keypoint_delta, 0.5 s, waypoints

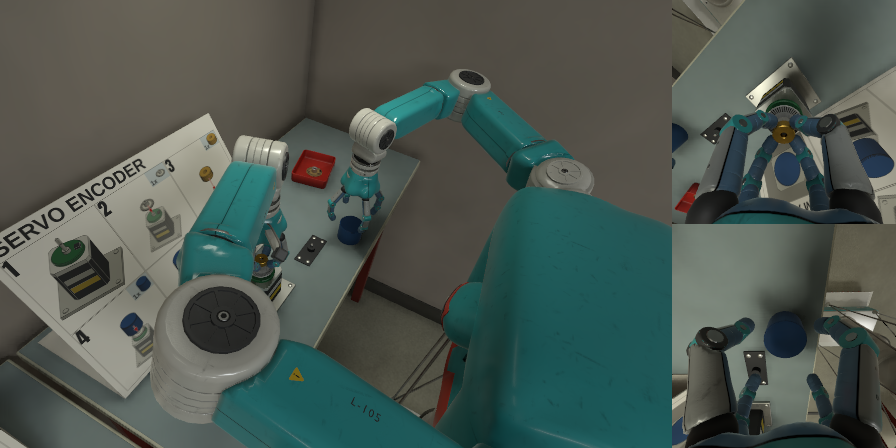R 122 564 624, 0 100 -1, 33 -1 -94, 85, tips 0 -49 123, 49 0 123, 0 49 123, -49 0 123. L -62 530 436, 0 100 0, -31 0 -95, 22, tips 0 18 123, 19 0 123, 0 -18 123, -18 0 123. Base. Camera 644, 10 69 71, 99 -14 0

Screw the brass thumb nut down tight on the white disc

R500500500498500504501500496t500500500i500500500m500500500r499500500 L501500500494501526504501474t500472480i462500468m500540466r539500466 B500500500
